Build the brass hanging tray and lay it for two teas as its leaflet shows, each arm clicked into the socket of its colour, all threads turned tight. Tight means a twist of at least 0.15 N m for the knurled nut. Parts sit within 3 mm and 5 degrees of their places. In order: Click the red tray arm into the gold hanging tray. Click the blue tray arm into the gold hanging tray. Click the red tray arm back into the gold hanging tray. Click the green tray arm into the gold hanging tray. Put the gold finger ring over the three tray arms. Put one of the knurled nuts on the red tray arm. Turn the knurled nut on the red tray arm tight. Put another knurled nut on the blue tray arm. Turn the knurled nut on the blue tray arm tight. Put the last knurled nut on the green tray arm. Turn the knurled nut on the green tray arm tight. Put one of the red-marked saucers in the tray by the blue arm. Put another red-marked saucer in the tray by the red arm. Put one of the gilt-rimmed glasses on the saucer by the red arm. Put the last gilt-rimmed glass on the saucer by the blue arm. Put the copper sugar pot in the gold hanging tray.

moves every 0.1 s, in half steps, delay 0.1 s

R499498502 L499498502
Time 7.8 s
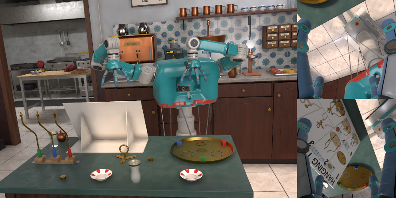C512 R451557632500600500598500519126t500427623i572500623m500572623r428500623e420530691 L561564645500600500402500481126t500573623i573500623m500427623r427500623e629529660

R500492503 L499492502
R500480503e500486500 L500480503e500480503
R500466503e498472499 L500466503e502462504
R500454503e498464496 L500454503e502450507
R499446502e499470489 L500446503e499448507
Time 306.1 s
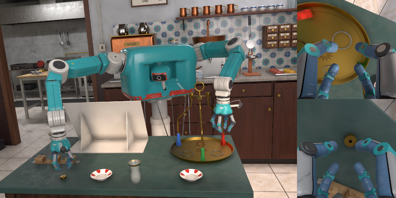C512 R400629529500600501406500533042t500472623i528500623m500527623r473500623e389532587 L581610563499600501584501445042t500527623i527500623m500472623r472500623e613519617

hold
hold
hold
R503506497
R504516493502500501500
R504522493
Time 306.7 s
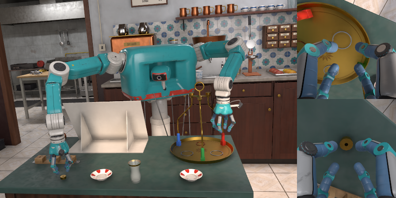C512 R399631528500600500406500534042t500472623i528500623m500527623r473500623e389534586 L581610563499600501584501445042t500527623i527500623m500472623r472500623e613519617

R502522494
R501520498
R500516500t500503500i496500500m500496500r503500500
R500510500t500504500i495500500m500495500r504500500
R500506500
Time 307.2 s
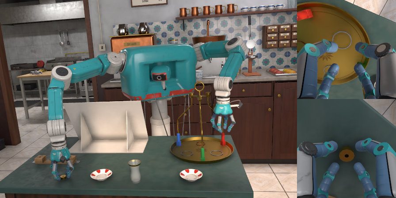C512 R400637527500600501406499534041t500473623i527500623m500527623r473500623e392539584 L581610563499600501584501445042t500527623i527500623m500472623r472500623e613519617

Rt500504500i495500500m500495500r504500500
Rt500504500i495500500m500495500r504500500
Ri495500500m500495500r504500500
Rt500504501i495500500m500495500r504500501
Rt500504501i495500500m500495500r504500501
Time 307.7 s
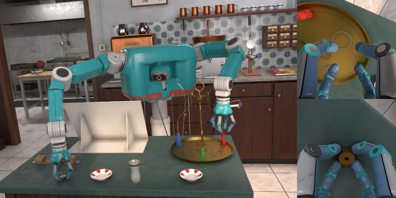C512 R400639527499600500406499534027t500479623i520500623m500520623r479500623e392540583 L581610563499600501584501445042t500527623i527500623m500472623r472500623e613519617

Rt500504500i495500500m500495500r505500500
Rt500506500i494500500m500495500r506500500
Rt500501499i498500499m500498499r502500499
R500492503t500505497i492500496m500492496r508500496
R500486503t500509495i486500492m500486492r514500492
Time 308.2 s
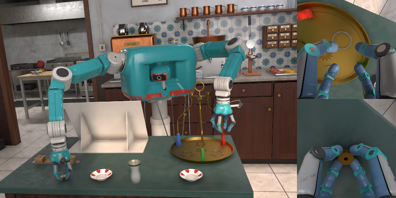C512 R400638527499600500406499534020t500482624i516500624m500516624r483500624e392540583 L581610563499600501584501445042t500527623i527500623m500472623r472500623e613519617

R499474502t500513494i482500490m500482490r518500491
R500464500m500483491r517500492
R500456500
R499458502
R499472502t500508496i488500494m500488494r511500494
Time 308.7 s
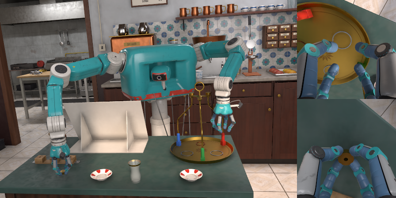C512 R400632527499600500406499534018t500484623i515500623m500515623r484500623e390535585 L581610563499600501584501445042t500527623i527500623m500472623r472500623e613519617

hold
hold
hold
R517478504 L493482502498498506500
R536460510 L487470500495496515500
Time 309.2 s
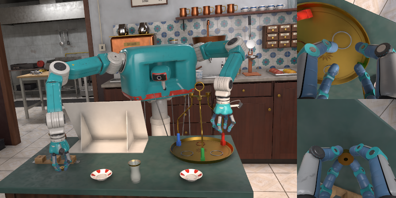C512 R400629527499600500406499534018t500483623i515500623m500515623r484500623e390533586 L581610563499600501584501445042t500527623i527500623m500472623r472500623e613519617

R564448518500502500500 L478476489493492523500
R586446526500504500500 L471494478494490529500
R597448528500508500500 L468506473491490532500
R599452529501510498500 L471514475488490532500
R600454530500510497500 L474520478488490532500
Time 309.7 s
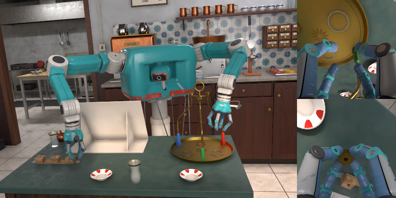C512 R418617532499600500407499537018t500483623i515500623m500515623r484500623e388526587 L574607559478597495585517451042t500527623i527500623m500472623r472500623e617523619

R602456529498512499500e518484482 L473524479490490531500
R602458529500512500500e525488474 L470526480488490529500
R602456529501512498500e528500471 L470526480487488531500
R603456527501514498500e529506469 L474522481488490526500
R602458529500516500500e536504465 L476522485490492521500
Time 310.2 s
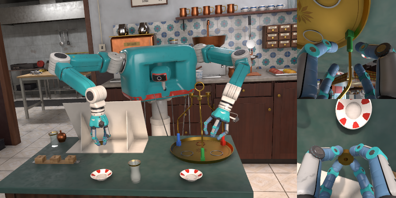C512 R445605540500600500411500546018t500483623i515500623m500515623r484500623e393522582 L566614552453586482583536456042t500527623i527500623m500472623r472500623e621537622

R603458527500514500500e545504460 L478518486493496515500
R603456525501514498500e551500459 L481512489495496509500
R603456525501516498500
R603454525500516500500 L496498499
R603452525500514500500
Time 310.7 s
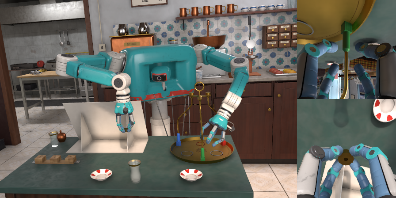C512 R472595547500600501418500558018t500483623i515500623m500515623r484500623e406523571 L561619549444579475580543458042t500527623i527500623m500472623r472500623e619546623

R603454525500514500500
R601452523498516499500
R601452523498516499500
R601452523501514498500
R601452523501512498500
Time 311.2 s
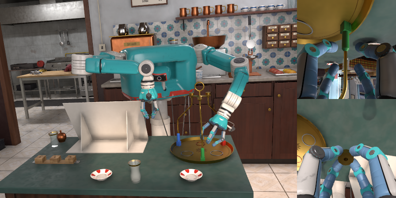C512 R499582553500600500427501569018t500483623i515500623m500515623r484500623e427522561 L561618549444579475580543458042t500527623i527500623m500472623r472500623e619546622

R600452525500512500500
R600452525498512499500
R601450526498512499500
R601452526500512500500
R600454528500510500500
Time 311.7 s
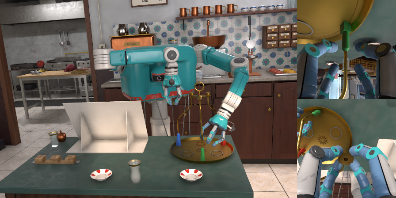C512 R527570559501600500436501577018t500483623i515500623m500515623r484500623e453518559 L561618549444579475580543458042t500527623i527500623m500472623r472500623e619546622

R599456526498508499500
R587462524498506499500
R570474523
R550488519
R531498513
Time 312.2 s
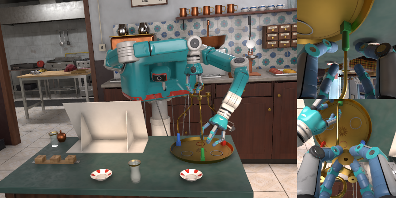C512 R551561566501600499441501581018t500483623i515500623m500515623r484500623e478513565 L561618549444579475580543458042t500527623i527500623m500472623r472500623e619546622

R515502507
hold
hold
hold
hold
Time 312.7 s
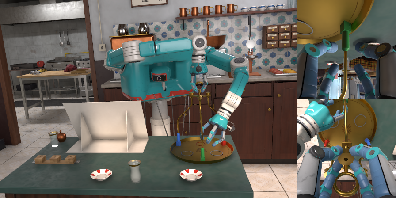C512 R555561567501600499441501581018t500483623i515500623m500515623r484500623e482513566 L561618549444579475580543458042t500527623i527500623m500472623r472500623e619546622

R499500502500502500500 L493510499
R499502504 L484524497500502500500
R499506504r511500495 L478532495
R500506503500500503500 L477532493
R500506503 L478528495
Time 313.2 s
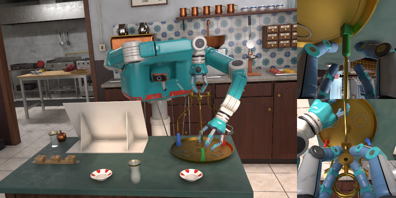C512 R555562568501600499442501581018t500483623i515500623m500515623r484500623e482513566 L558623548444579475579543457042t500527623i527500623m500472623r472500623e615549621

R500504503 L481522494t500495500i496500500m500505500r504500500
R499506502 L485516495i495500500
R499504502 L490510497t500495500i495500500m500506500r505500500
R500502503 Lt500495500i495500500m500506500r505500500
R500500503 Lt500495500i495500500m500506500r505500500
